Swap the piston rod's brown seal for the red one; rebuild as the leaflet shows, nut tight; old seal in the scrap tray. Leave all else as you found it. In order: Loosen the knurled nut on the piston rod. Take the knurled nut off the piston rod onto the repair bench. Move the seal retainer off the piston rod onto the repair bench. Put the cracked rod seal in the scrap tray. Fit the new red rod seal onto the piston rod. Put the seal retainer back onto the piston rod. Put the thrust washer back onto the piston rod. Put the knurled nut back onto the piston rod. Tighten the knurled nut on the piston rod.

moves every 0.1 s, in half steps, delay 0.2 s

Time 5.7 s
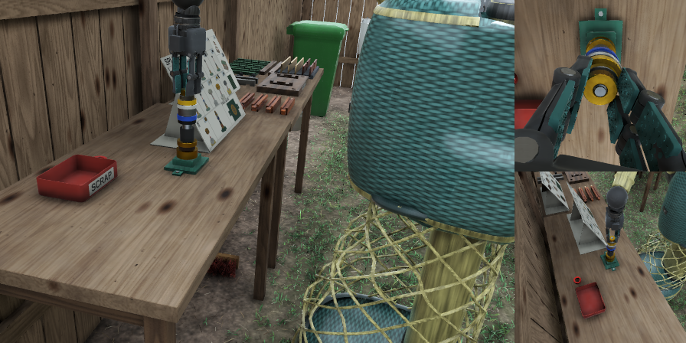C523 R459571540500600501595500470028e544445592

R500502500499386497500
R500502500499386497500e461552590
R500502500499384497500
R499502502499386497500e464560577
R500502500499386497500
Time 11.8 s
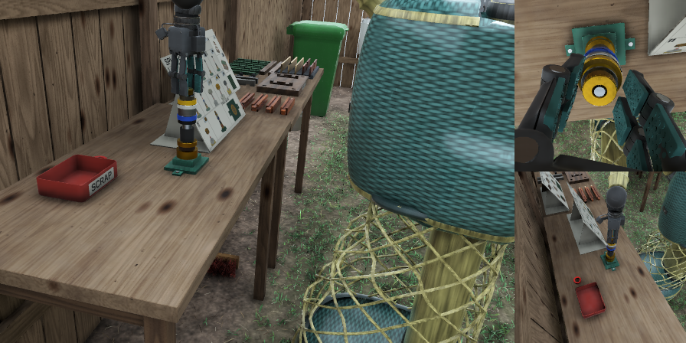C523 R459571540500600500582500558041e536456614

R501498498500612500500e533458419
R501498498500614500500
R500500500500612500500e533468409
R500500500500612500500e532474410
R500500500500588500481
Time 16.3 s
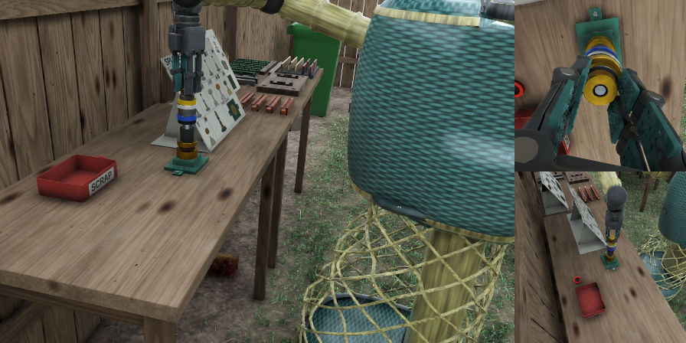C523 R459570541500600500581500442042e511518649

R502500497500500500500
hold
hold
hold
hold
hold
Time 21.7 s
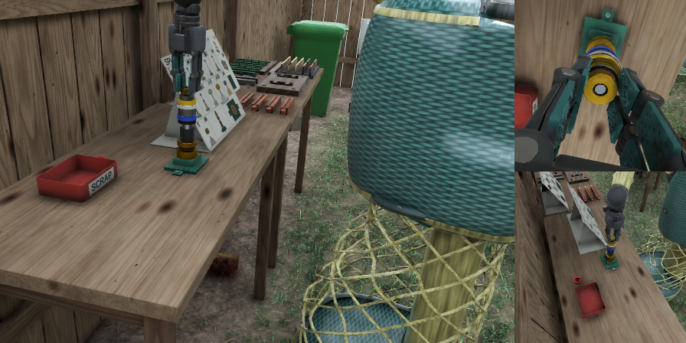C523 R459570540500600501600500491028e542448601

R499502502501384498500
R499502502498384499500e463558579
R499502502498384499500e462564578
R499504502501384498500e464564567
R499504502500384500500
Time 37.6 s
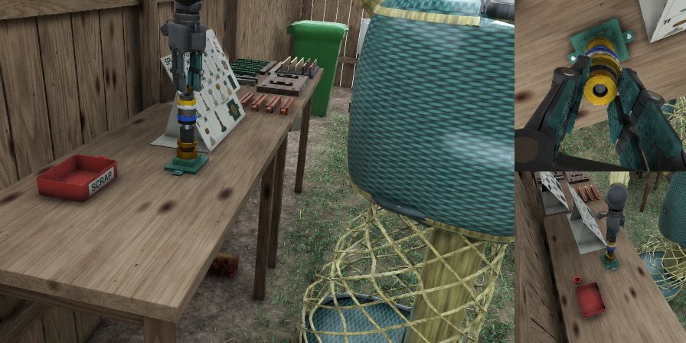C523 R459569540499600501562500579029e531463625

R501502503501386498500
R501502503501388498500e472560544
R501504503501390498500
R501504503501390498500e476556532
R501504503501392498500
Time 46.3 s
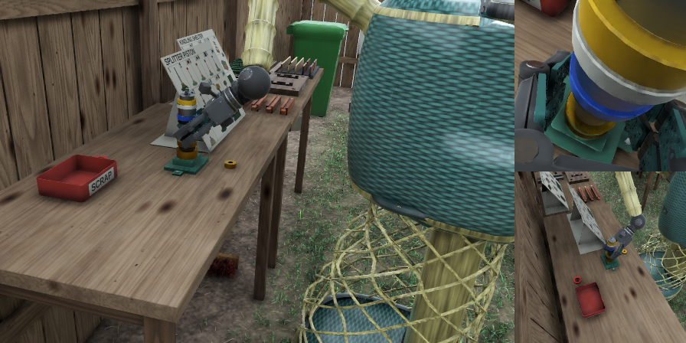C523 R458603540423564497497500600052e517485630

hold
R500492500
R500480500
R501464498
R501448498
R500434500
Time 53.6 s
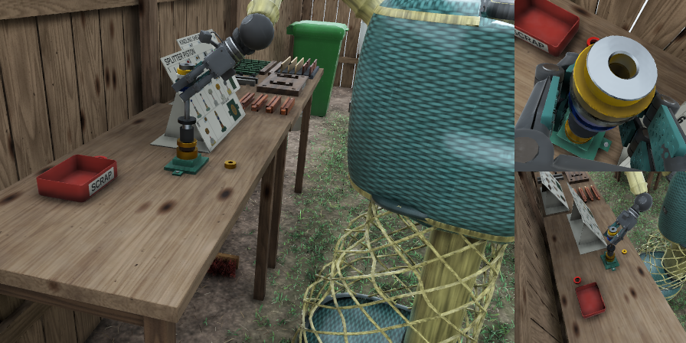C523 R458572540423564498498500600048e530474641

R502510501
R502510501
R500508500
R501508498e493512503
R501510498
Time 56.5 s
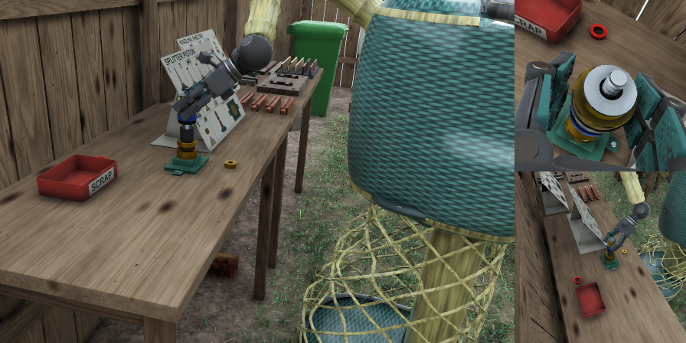C523 R458585540424564498498501600058e523483640

R500524500
R500516500500500500518
R500508500
hold
hold
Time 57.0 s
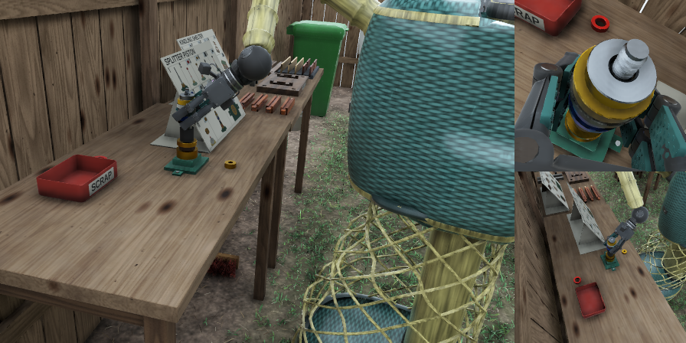C523 R458591540423564498498500600062e520486639

R500502500
R501512498
R501528498
R500544500
R499550502
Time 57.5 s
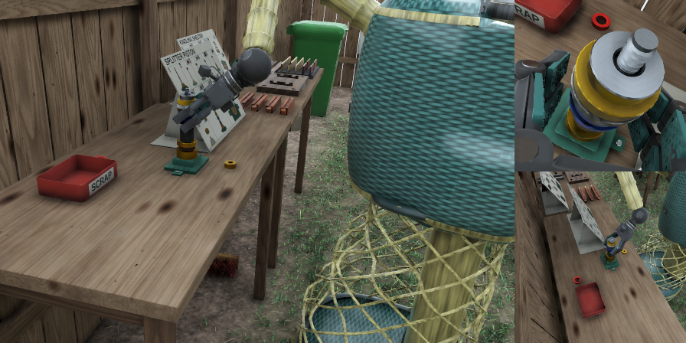C523 R458595540423564498498500600068e519488639

R502540501
R503524499
hold
R500502500
R500500500500500500494
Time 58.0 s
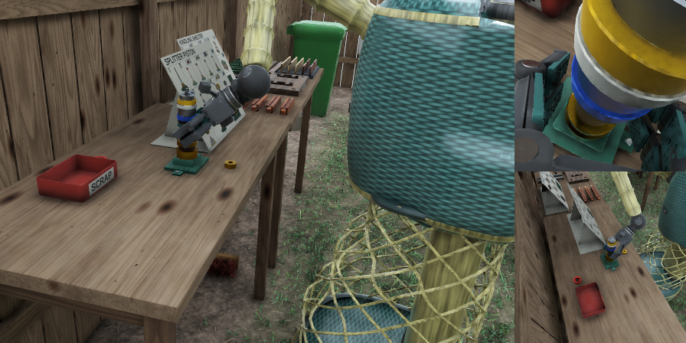C523 R458602540423564498498500600068e515495638

hold
hold
hold
R500500500500500500481
hold
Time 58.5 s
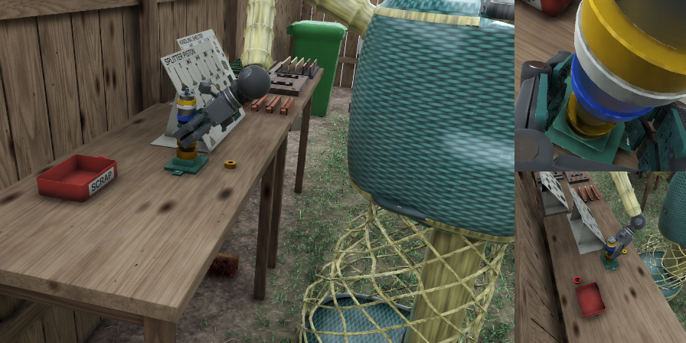C523 R458602540423564498498500600062e515495638

hold
hold
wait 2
R500492500
R500482500
R500464500
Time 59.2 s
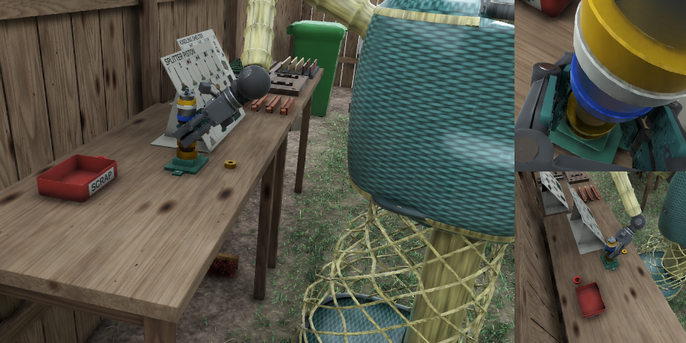C523 R458601540423564498498500600052e515494638

R501448498
R501430498
R501414498
R501406498
R501406498e544448513
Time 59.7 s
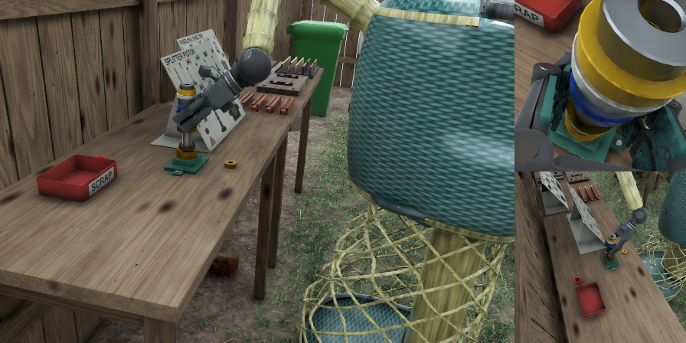C523 R458587540424565498498500600052e522483640

R501410498e544452513
R500416500
R501426498
R501438496
R499460487500500500500
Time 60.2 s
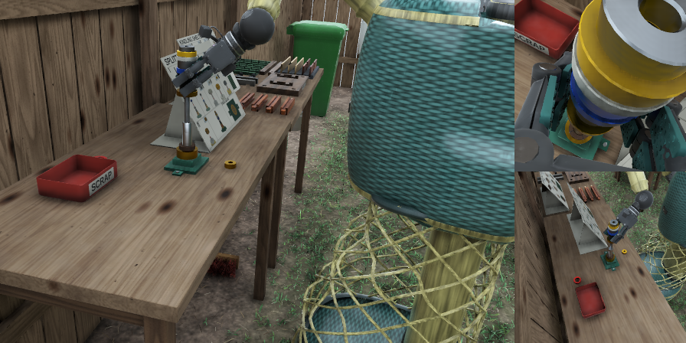C523 R458564540424564498498500600052e534470642

R496480473
R495500453
R494516438500502500500
R492532429e449518429
R492544427500502500500e444528426
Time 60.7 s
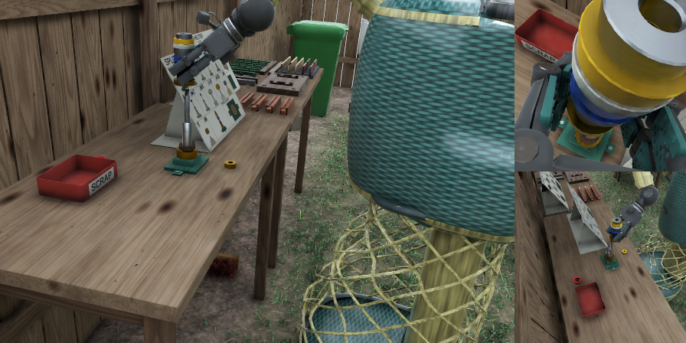C523 R457562528424565499499500600052e532467633

R492556429500504500500e443532420
R493564435e447536421
R496572446501502503500e451542430
R498578457499502502500e452550439
R496582466499504502500e455554445
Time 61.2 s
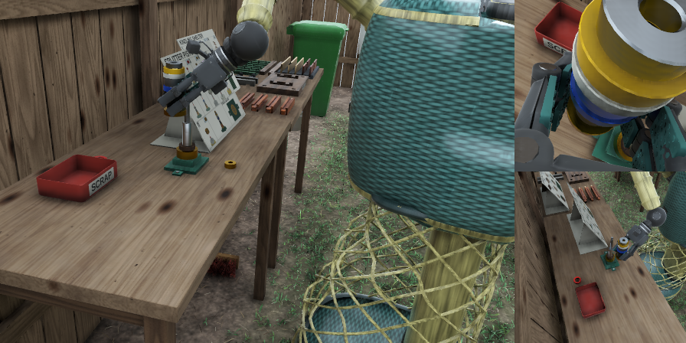C523 R454580511424564502502500600052e516477612

R499586473
R502588479500502500500
R502588487
R500582493500502500500
R501574496500502500500e472554476
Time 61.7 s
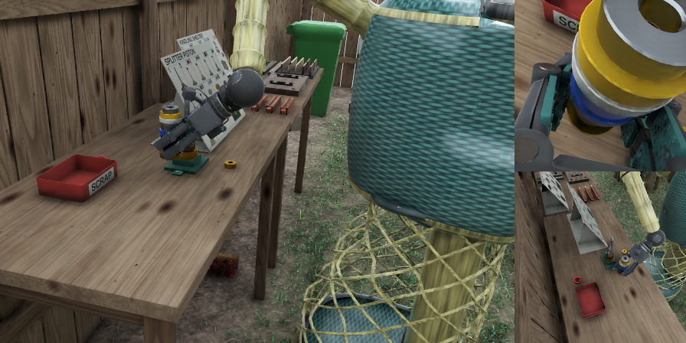C523 R453605505424564503504500600052e505492599

R504556498
R504540501
R502522501
R502512501
R502504501
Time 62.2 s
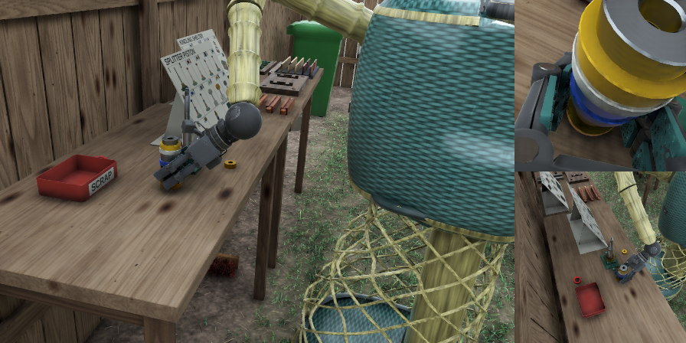C523 R453618504424564504505500600052e500502594

hold
hold
R503500499
R500500500500500500526
hold
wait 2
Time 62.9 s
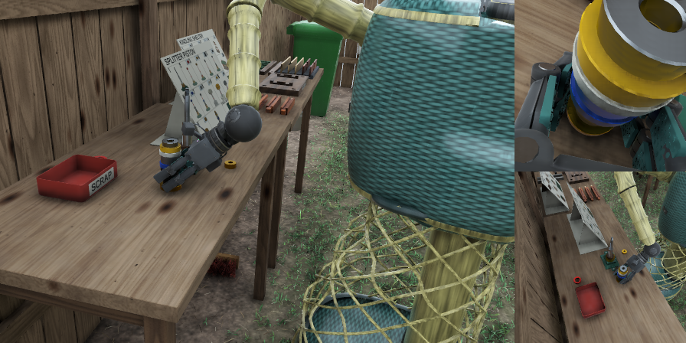C523 R453618504424564504505500600078e500503594

R503498499
R511496498
R523492499
R545484502
R566478509500498500500
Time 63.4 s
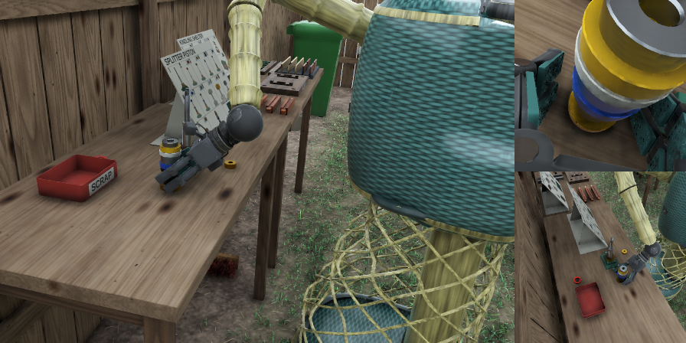C523 R456617504424564504505500600078e501502594

R575472525500496500500
R569468547500496500500
R551470571500496500500e525464570
R531472589501496498500e530466591
R511476597501496498500
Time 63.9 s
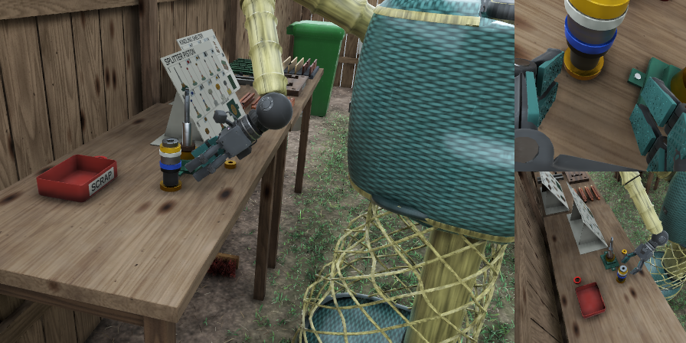C523 R473610514423564501502500600078e505493603

R494480598500496500500
R473484586500496500500
R456490569501496498500
R442498543
R434500518500498500500
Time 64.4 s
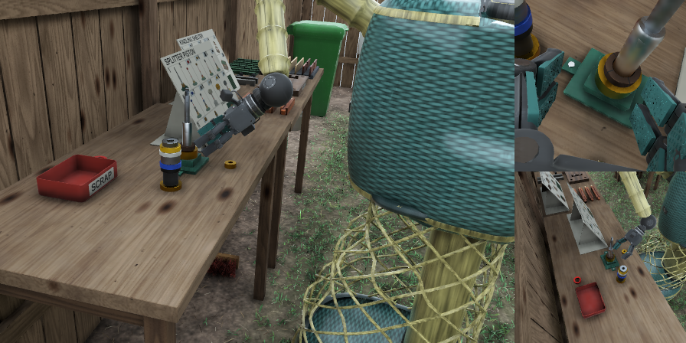C523 R470605538424565498497500600078e515486628

R448502506
R468502500
R487502498
R497500498
hold
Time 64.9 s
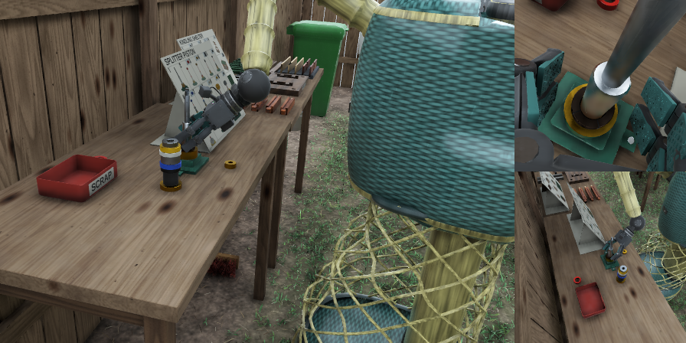C523 R458605540424565497496500600078e516488631

hold
R501500498500502500482
R501502498501502503460
R501502498501500503461
R502500501500500500500
R500500500
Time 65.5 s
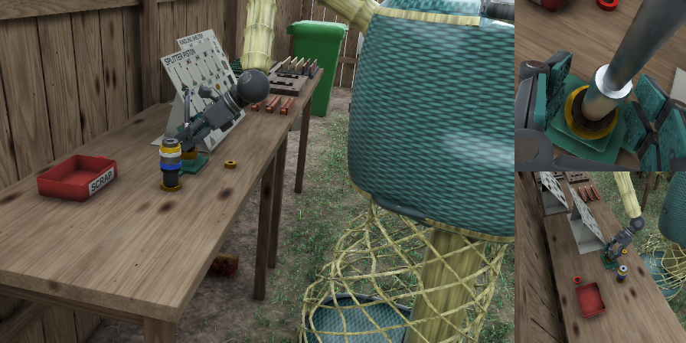C523 R458605540423564498497500600042e515488630

hold
Re498518518
R500500500500500500490e493542539
Re491554545
Re491558545
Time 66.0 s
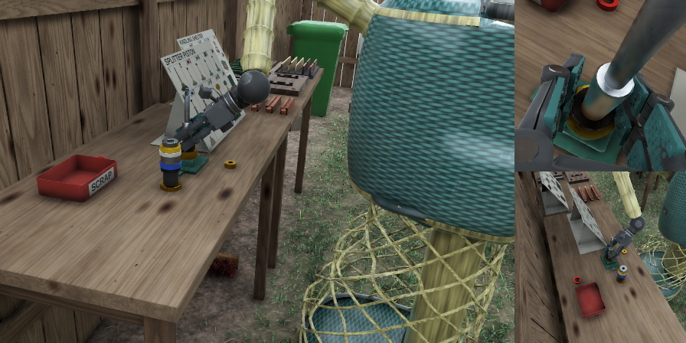C523 R458605540423564498497500600041e514493634

Re492560543
Re494562542
Re495564540
Re496566538
Re496566534
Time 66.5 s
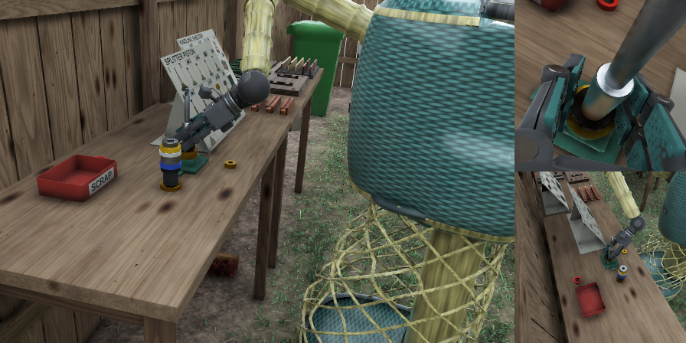C523 R458605540423564498497500600041e512509645

Re497564532
R502492501e501540523
R502480501e506502509
R502452501e513472506
R501422498500500500500e520448506
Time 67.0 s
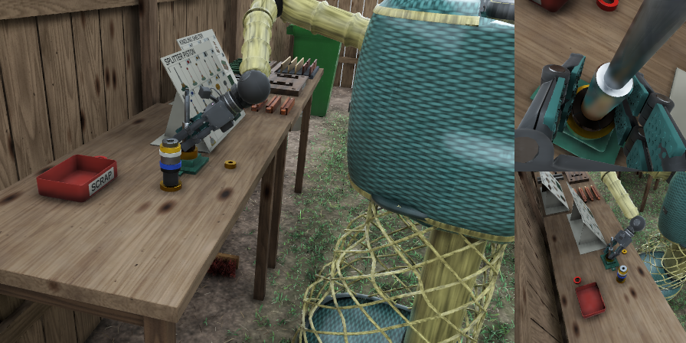C523 R458604540423564498497500600041e512521652

R501404498e526436508
R506388499e530434509
R506384499e533432508
R504388501e535432505
R498412499
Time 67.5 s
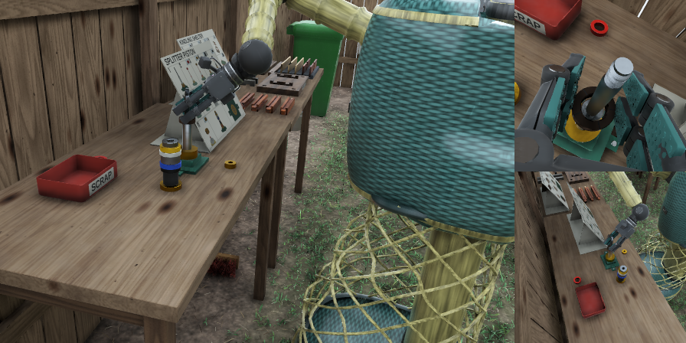C523 R459576540423564498497500600041e519505655

R494422498
R487436494500502500500
R477456484500504500500
R455488470499506497500e474500460
R436516456501510496500e454516440
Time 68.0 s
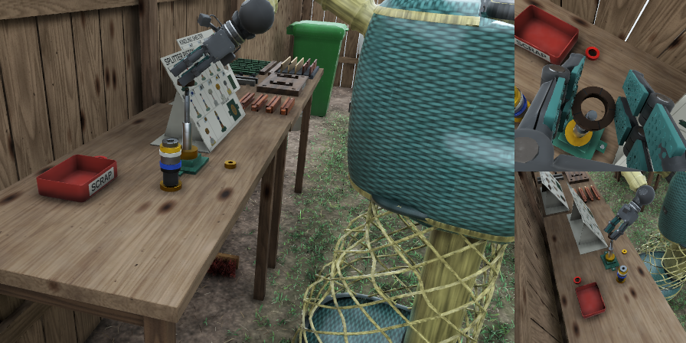C523 R456559539423564499499500600041e525492653

R426536452499514494500e444524423
R426544449499516494500e444528418
R427550451499518494500e444536416
R427558451499518494500e446542415
R427558451499516494500e451544416
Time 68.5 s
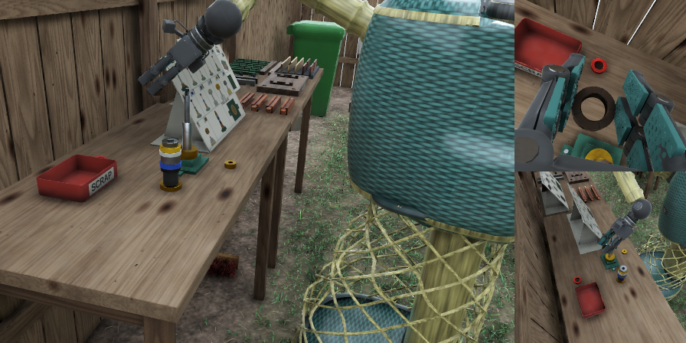C523 R434570524429569510514500599041e511499633

R429560452499516494500e455548416
R431560453499516494500e459552414
R431560453499516494500e464554415
R431562453498518496500e468558413
R431562453498518496500e471562410
